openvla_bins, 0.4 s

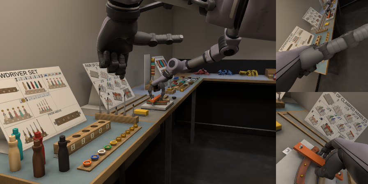R 115 31 1458, 0 98 18, -93 -7 37, 41, tips 15 18 124, 23 75 126, 5 75 125, -12 42 60, -27 39 55. L -24 -17 512, 6 100 1, 31 -1 -95, 76, tips 122 -1 32, 30 -143 97, 5 -40 64, -11 -38 59, -27 -36 55. Base. Camera 1196, 0 -98 -18

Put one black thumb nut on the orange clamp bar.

129 109 124 128 128 128 113 128 129 128 128 128 128 128 128 128 128 127 131 129 126 132 128 128 128 128 128 128 202 128 128 128 128 128 128 128 128 128 128 128 128 128 128 128 128 128 128
